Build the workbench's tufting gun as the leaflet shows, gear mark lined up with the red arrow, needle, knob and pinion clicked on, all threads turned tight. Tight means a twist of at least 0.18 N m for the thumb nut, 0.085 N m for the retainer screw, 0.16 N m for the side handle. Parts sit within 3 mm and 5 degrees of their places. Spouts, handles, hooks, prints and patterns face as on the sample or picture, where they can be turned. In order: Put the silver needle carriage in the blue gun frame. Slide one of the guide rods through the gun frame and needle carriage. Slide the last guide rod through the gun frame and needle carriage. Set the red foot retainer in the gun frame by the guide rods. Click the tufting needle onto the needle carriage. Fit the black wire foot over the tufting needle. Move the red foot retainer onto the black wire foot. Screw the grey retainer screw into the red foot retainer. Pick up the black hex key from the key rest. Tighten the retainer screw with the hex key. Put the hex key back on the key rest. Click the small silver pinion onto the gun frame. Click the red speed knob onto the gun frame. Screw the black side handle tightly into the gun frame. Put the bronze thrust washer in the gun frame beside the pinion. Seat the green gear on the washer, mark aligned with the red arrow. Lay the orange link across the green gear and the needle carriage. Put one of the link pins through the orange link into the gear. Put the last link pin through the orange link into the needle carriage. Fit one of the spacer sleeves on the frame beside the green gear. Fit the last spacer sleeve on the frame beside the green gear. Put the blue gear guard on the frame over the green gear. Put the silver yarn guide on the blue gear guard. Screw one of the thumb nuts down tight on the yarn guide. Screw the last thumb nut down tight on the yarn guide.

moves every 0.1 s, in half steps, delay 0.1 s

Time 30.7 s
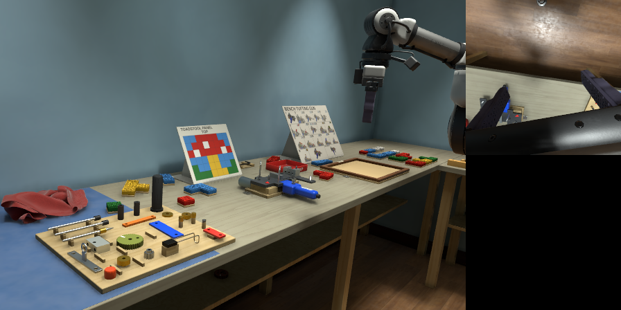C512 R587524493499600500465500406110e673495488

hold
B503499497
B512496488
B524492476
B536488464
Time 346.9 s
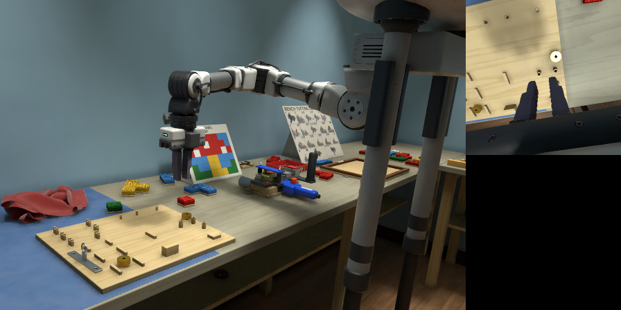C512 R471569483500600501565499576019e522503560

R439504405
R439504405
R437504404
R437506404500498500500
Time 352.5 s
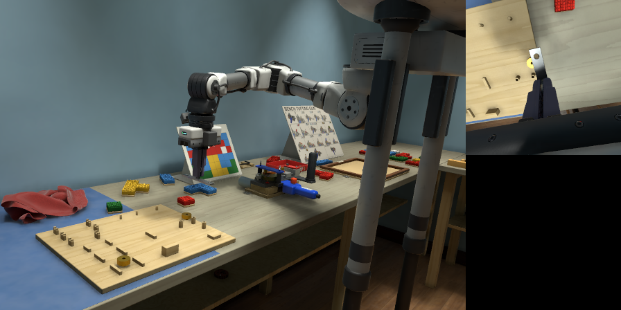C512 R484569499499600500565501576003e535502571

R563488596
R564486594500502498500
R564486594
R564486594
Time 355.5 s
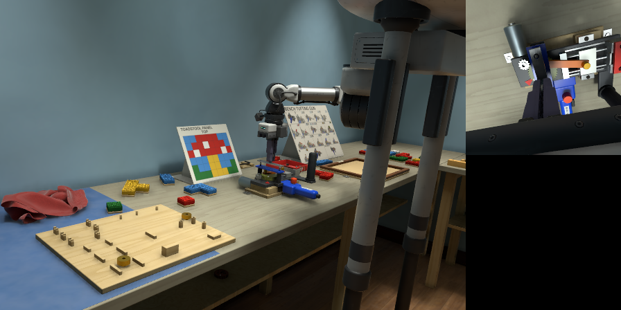C512 R538573578500600500567500574003e629511578

R500500500
hold
R500500500
R500508500
R500514500
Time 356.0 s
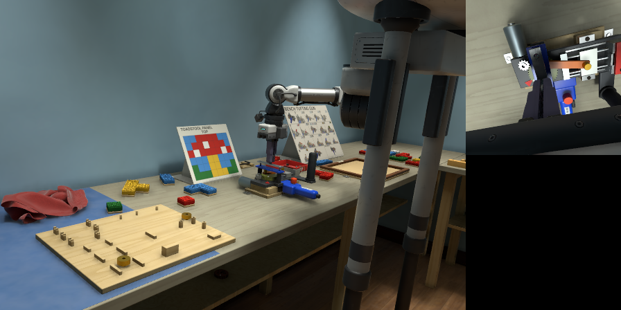C512 R538574578500600500567500574003e629512578

R500514500
R500512500
hold
hold
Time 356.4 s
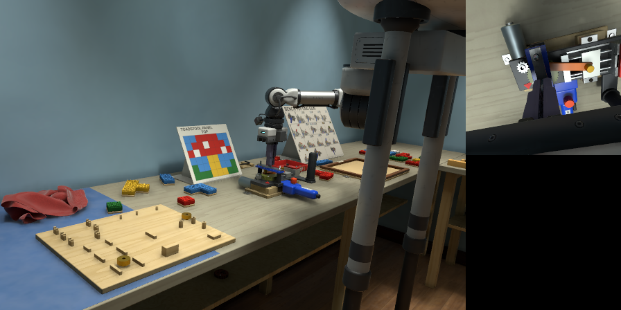C512 R538577578500600500567500574003e629513579

hold
R500500500500502500510
Re500508500
hold
hold
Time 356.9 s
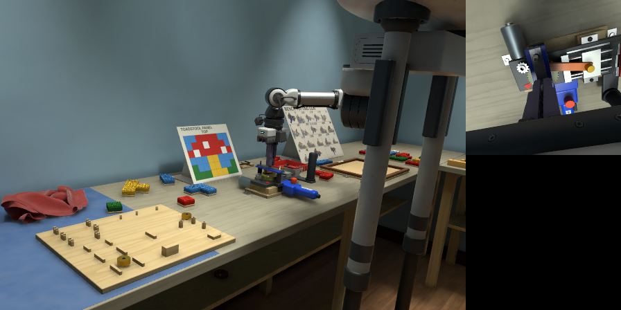C512 R538577578500600500568500573003e629514579

hold
hold
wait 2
R500480500
R500456500
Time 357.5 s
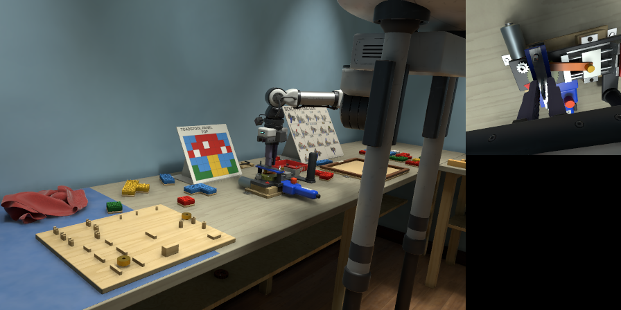C512 R538577578500600500568500573013e629514579

R498430498
R497418495500498500500
R489424483500494500500
R480442471500492500527
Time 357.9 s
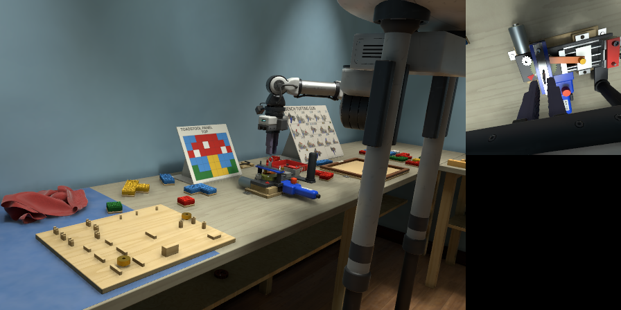C512 R538565577500600500568500573013e629508578

R464470451500488500500
R451494434500484500500
R442512418500480500500
R439522413500478500500e412504530
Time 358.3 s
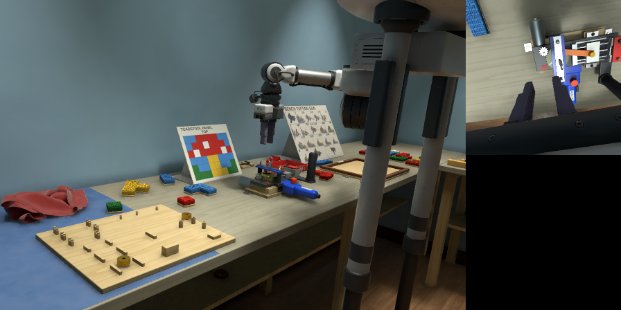C512 R531557568500600500561500579035e621503581

R438526411500478500500e402508528
R435526412500478500500e394510524
R435526412500478502500
R436526410498478502500
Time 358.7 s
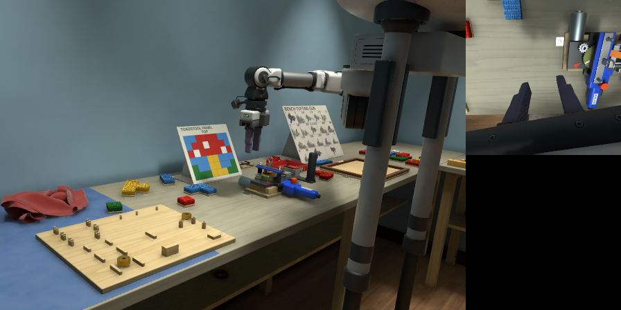C512 R518562550500600501549499587040e601503587

R436526410498478500500
R436524410500478500500
R435524412500476502500
R435524412500476502500
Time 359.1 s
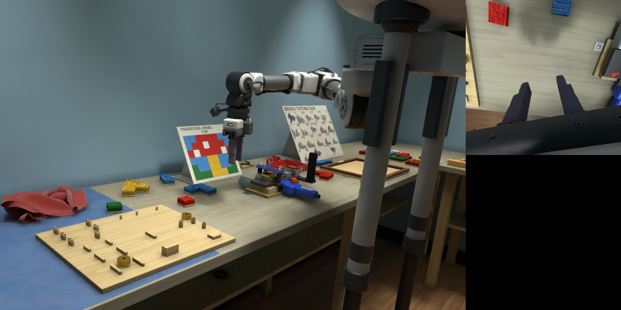C512 R505567532500600500534500594040e576504587

R436524410500478502500
R436526410500478500500e384520460
R435524412500478500500
R437526413500478500500
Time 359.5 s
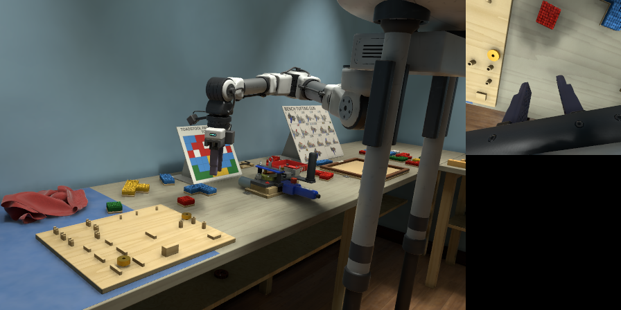C512 R492572514500600500518500598040e552506581

R442524420500480502500
R450528428500482502500
R464536449498488502500
R476542468500492502500
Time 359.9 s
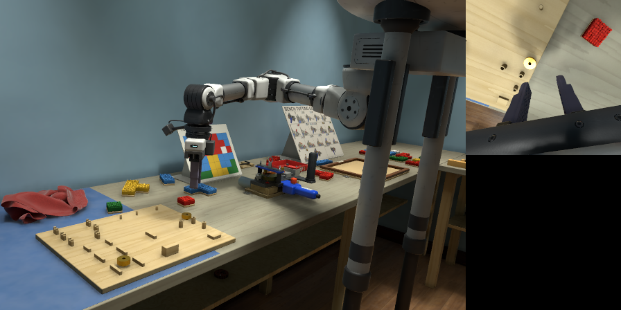C512 R480578497500600501504499600040e532510570

R488538487
R497526495
R500514500
hold
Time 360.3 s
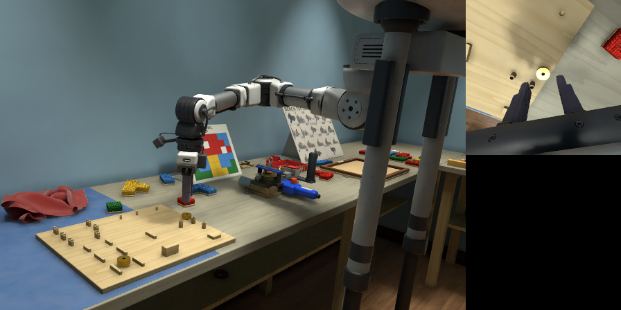C512 R477585493499600501500499600040e528514567

hold
hold
R500518500
R502536500
R502546498
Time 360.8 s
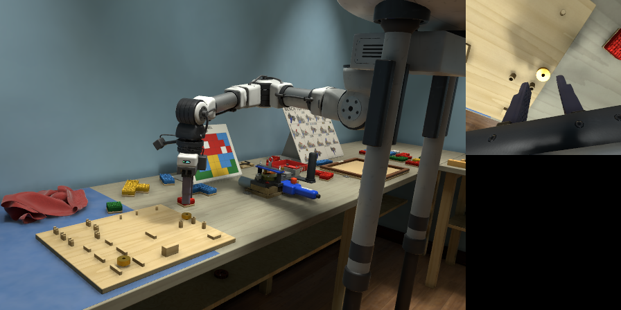C512 R476587493499600501500499600040e528515567

R500542498498500500500
R500534500
R500524500
R500512500
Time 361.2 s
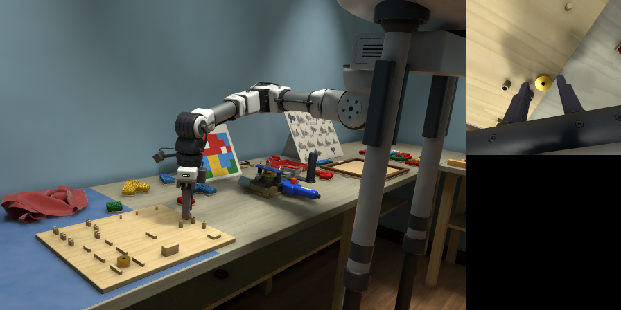C512 R477595493500600500500500600040e527519567

hold
hold
R500500500500500500460
hold
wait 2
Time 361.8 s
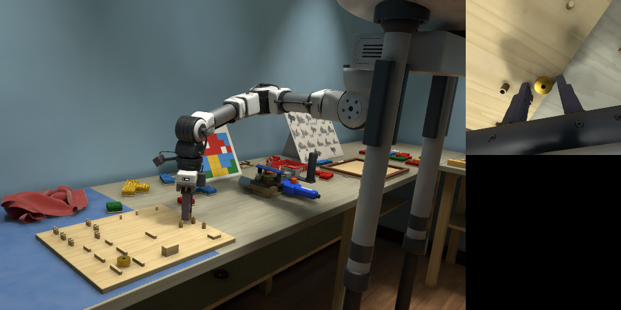C512 R477597493500600500500500600040e527520567

hold
hold
hold
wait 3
R500478500
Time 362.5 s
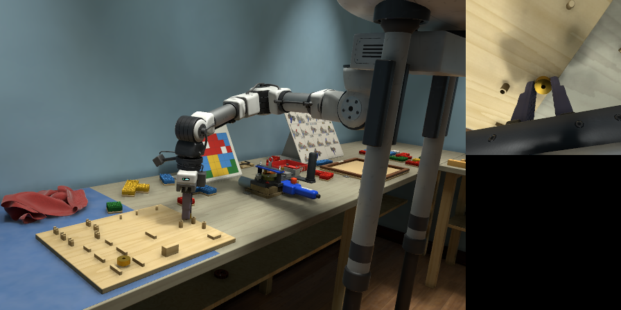C512 R477597493500600500500500600024e527520567

R502454502
R505430507500496500500
R512420513500492500500e516464512
R524422530500486500500
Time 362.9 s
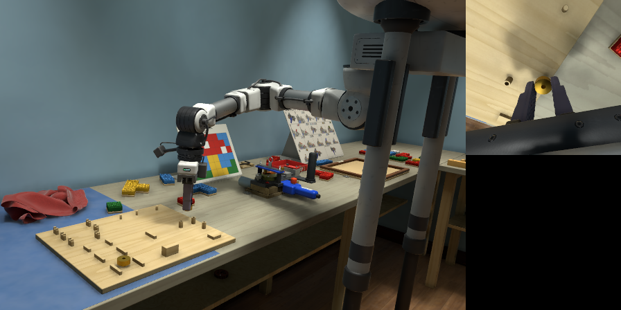C512 R477589493499600500499500600024e528516567

R536436549500478500500
R551454568500470498500
R562468581500462498500
R567474586500458500500
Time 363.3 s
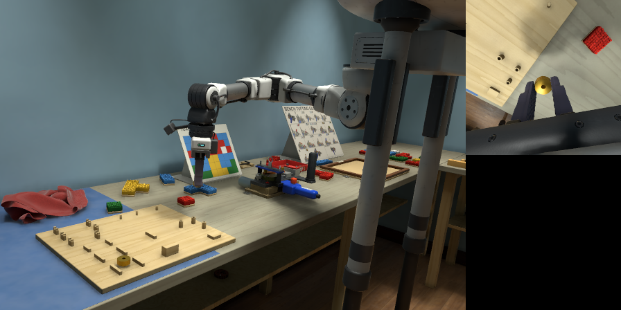C512 R484575502499600500485500599024e539509575

R569476587500458500500
R571474587500460498500
R572474585500460498500
R572474583500458498500e625504527
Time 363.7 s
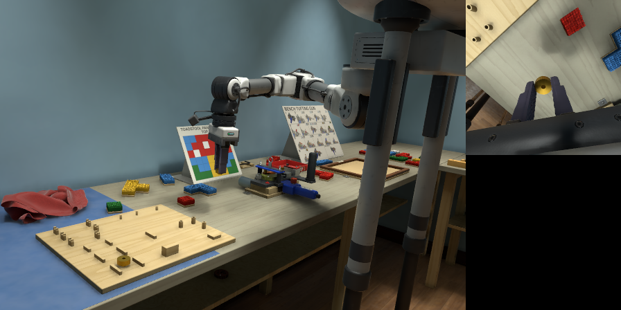C512 R498570520499600500457500590024e562506585

R572476583500458500500
R574476584500458500500
R574474584500458500500
R575474580500458498500
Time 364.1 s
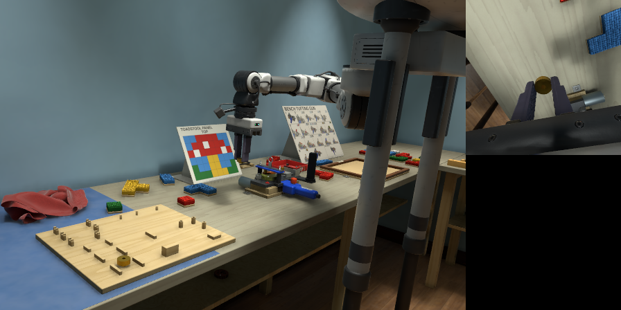C512 R513565537499600499433500574024e589507588

R575476580500458498500
R577476580502458498500
R577476578502458500500
R574480573500460500500
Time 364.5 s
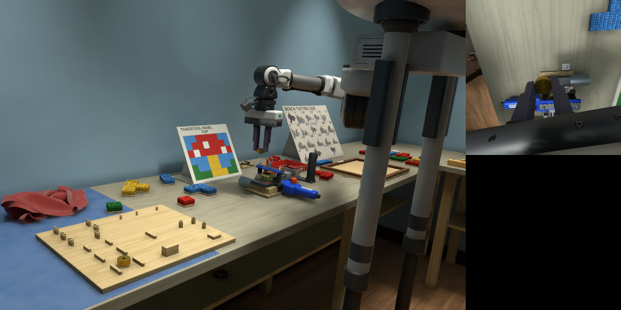C512 R529559554500600500414500551024e614509584

R567490568500464500500e587504459
R554508555500472498500e569486464
R539530539500478498500e547494473
R524548524500486500500
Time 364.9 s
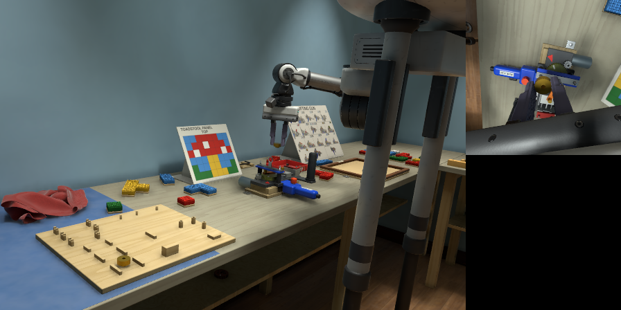C512 R543557567499600500404500528024e633510576

R512558513
R503548505
R500532500
R500514498
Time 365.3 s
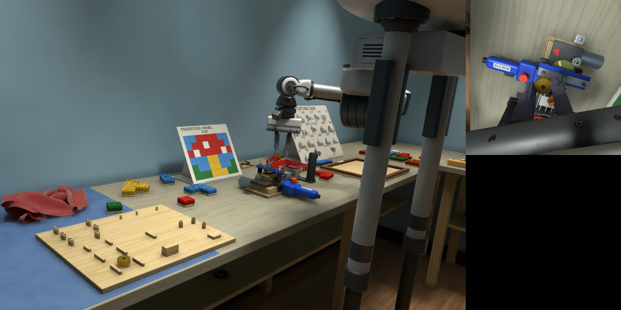C512 R546568571500600499403500522024e637515574

hold
R500500500
hold
R500502500
R498510500500498500500
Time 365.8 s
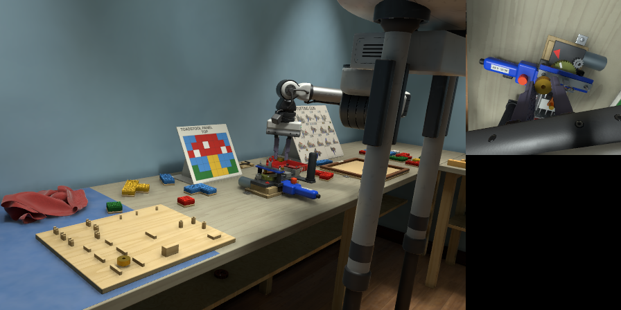C512 R546570570500600500403500522024e637515574

R498520500
R498526500
R500526500
R500520500
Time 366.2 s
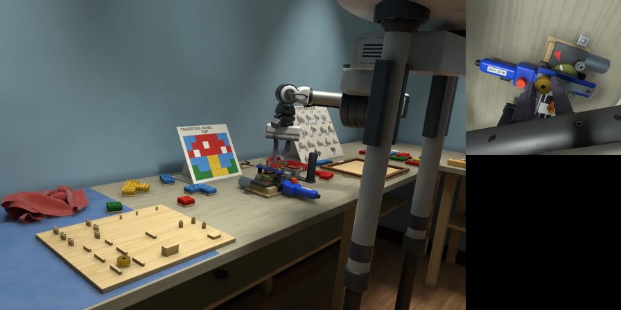C512 R546574570500600500402500522024e637517574

R500518500
R500510500
hold
hold
R500504500500546500500
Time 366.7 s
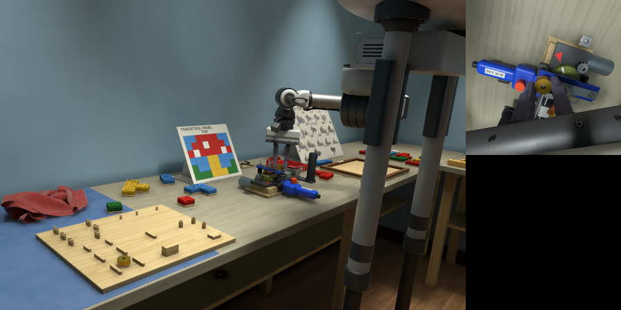C512 R546576570500600500402500521024e637518574

R500504502500590500500
R498504502500614500500e500510500
R498504500500616500500
R498504500500618498500
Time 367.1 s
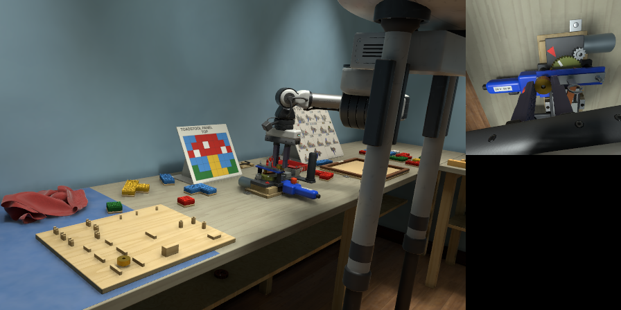C512 R546576570500600500424500565024e637519574

R500504500500618498500
R500504502500616500500e502508498
R500504502500616500500
R498504502500618500500
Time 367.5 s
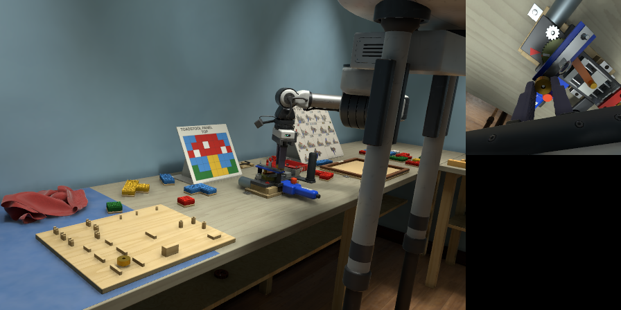C512 R546576570500600500495500600024e637519574

R498504500500618500500
R498504500500616500500e500510500
R500504502500616500500
R500504502500618500500
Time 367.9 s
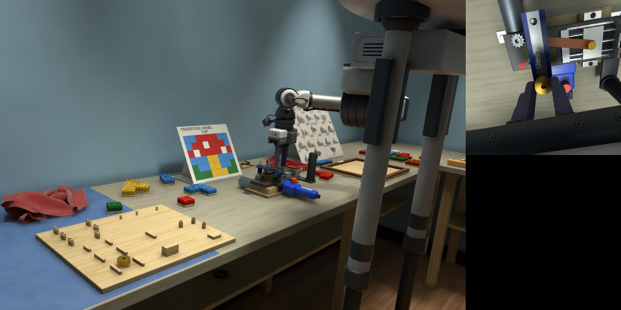C512 R546576570500600500569500572024e637520574

R500504502500618498500e498508502
R498504500500616498500
R498504500500616500500
R498502500500618500500
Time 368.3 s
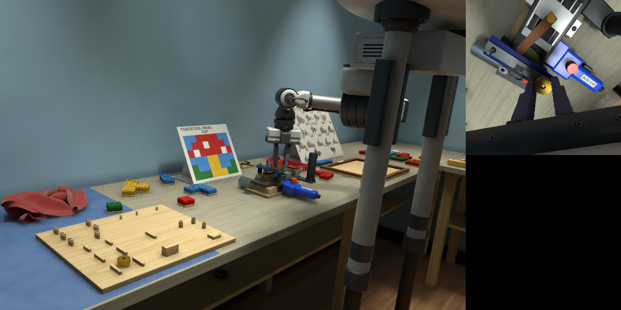C512 R546576570500600500600500499024e637522574

R500502502500618500500e498508500
R500502502500616500500
R500502502500610500510
R498502500500572500507
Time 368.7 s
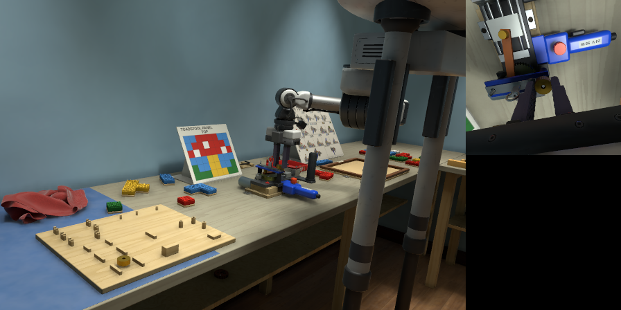C512 R546576570500600500568500427024e637523574

R498502500500530500500
R500502500
R502500500500494500500
R500500500500454500500
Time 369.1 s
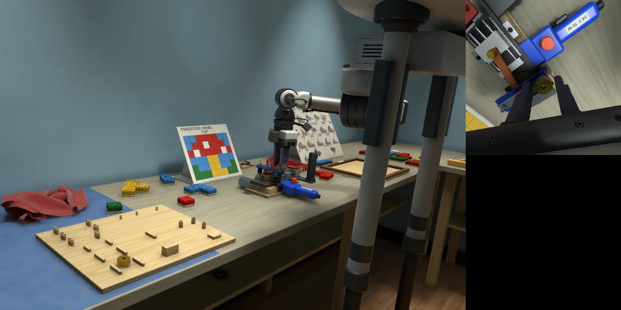C512 R546577570500600500542500409031e637523574

R500500500500412500500
R500500500500388500500e500500500
R500500500500382500500
R500500500500382500500
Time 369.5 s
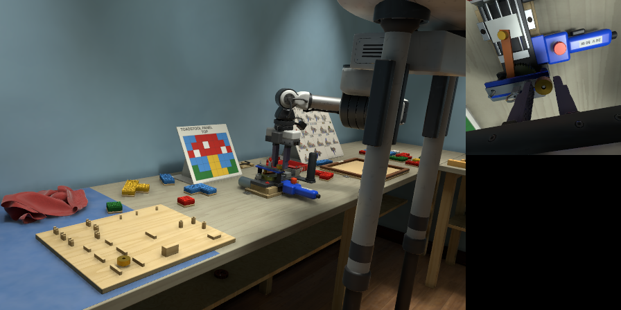C512 R546577570500600500581500441031e637522574

R500500500500382500500
R500500500500382500500
R500500500500382500500
R500500500500382500500e500504500
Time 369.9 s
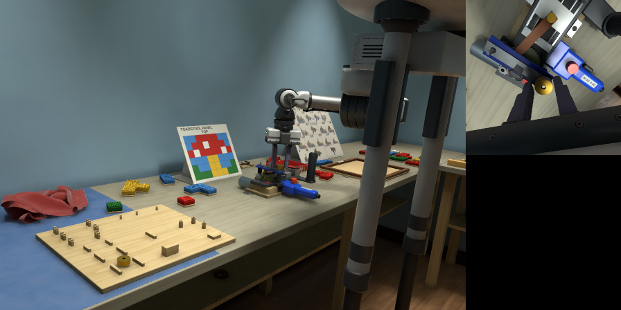C512 R546577570500600500598500520031e637521574

R500500500500382500500
R500500500500382502500
R500500500500382500500
R500500500500382500500
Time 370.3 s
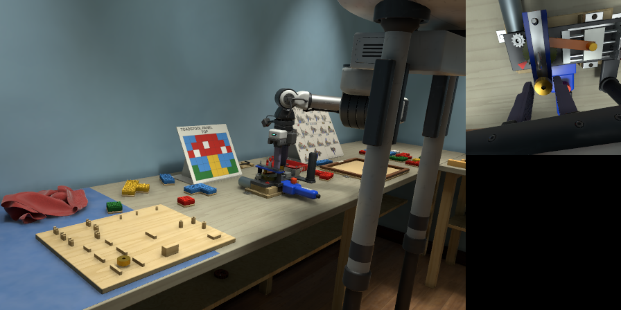C512 R546577570500600500551500586031e637521574

R500500500500382500500
R500500500500382500500e500502500
R500500500500382500500
R500500500498382500500
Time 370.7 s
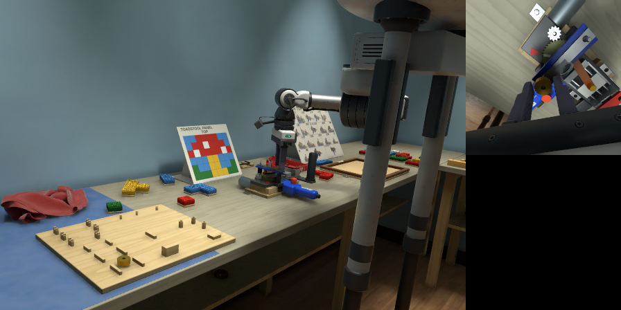C512 R546577570500600500471500596031e637519574

R500500502498382500500
R500500500500382500500
R500500500500382502500
R500500500500382502500
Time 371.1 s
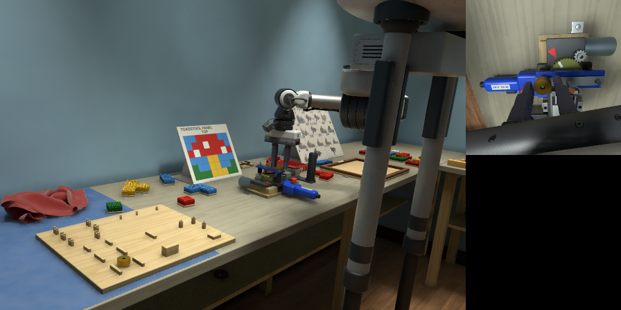C512 R546577570500600500410500543031e636519574

R500500500500384500500
R500500500500382500500
R500500500500390500500e500504500
R500500500500428500500
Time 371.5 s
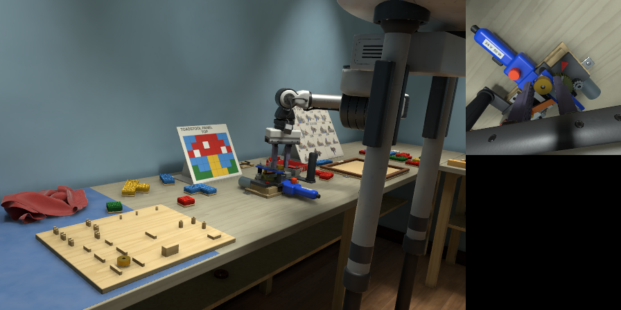C512 R546577570500600500407500463031e637517574

hold
hold
R500500500500500500469
hold
hold
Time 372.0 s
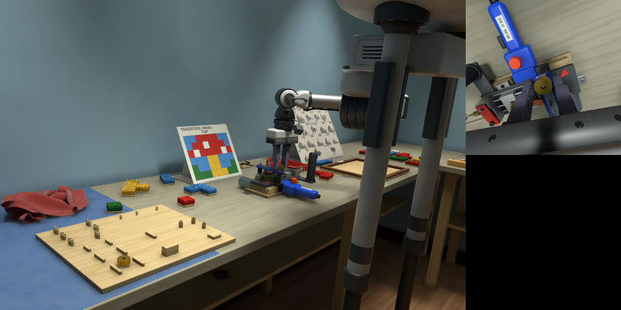C512 R546577570500600500424500436031e637518574

hold
hold
hold
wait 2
R500500500500544500500
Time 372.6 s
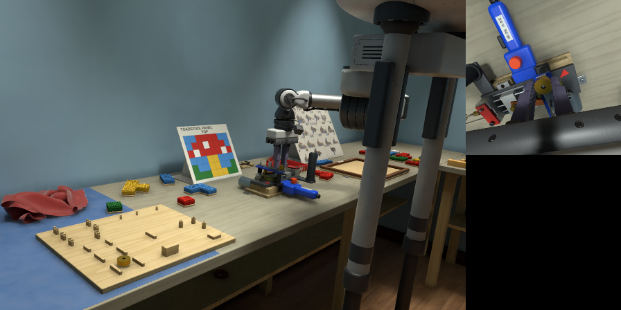C512 R546577571500600500423500436024e637518574

R500500500500588500500
R500500500500610500500e498504500
R500500500500610500500
R500500500500610500500
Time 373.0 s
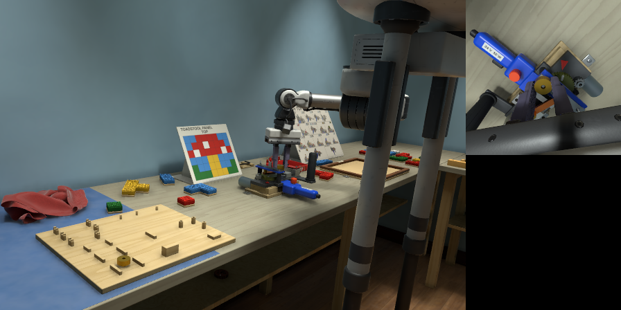C512 R546577571500600500401500488024e637518574

R498500500500612500500
R498500500500612500500e496506501
R498502500500612500500
R498502500500610500500
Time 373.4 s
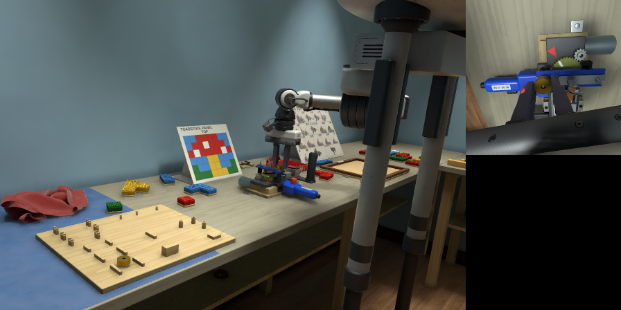C512 R546577571500600500421500562024e637519574

R498502500500610500500e496504501
R498502500500612500500
R498502500500612500500
R498502500500612500500e496506501
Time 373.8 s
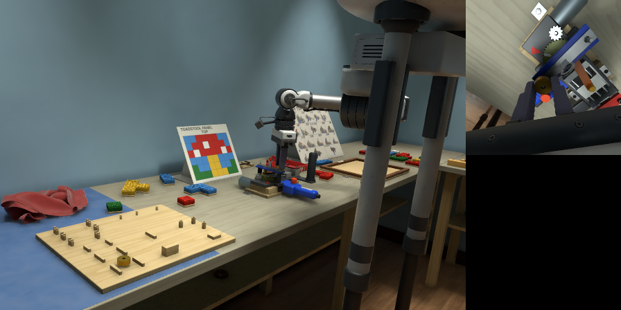C512 R546577570500600500488500599024e637519574

R498502502500612500500
R498502502500612500500
R498502502500612500500e496506501
R498502502500612500500
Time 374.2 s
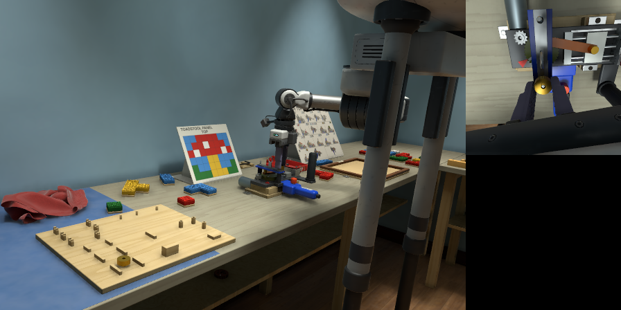C512 R546577570500600500562500579024e637520574

R498502502500610500500e496508501
R498502502500610500500
R498502502500612500500e500510500
R498502502500612500500
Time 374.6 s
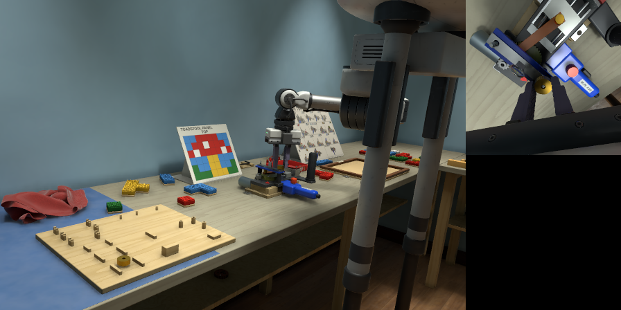C512 R546577570500600500599500513024e637521574

R500502502500604500510
R500502502500568500506
R500502502500528500500
hold
